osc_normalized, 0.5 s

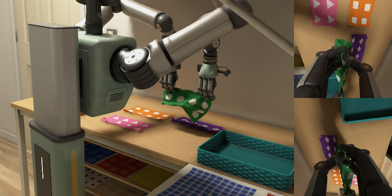R 516 -195 983, 10 2 -99, -98 -16 -10, 0, tips 0 -5 143, 23 0 144, 0 12 148, -23 1 144. L 479 1 982, 10 3 -99, 98 15 10, 0, tips 0 7 143, 23 -1 144, 0 -10 147, -23 -3 144. Base. Camera -648 -1022 1373, 66 69 -28, 73 -69 3

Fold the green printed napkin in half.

[-0.096, -0.011, -0.184, 0.004, -0.021, 0.000, 1.00, 0.000, 0.000, 0.000, 0.000, 0.000, 0.000, 0.000, 0.000, 0.000, 0.000, 0.000, 0.000, -0.098, -0.007, -0.180, 0.001, -0.025, 0.002, 1.00, 0.000, 0.000, 0.000, 0.000, 0.000, 0.000, 0.000, 0.000, 0.000, 0.000, 0.000, 0.000, 0.000, 0.000, 0.000]
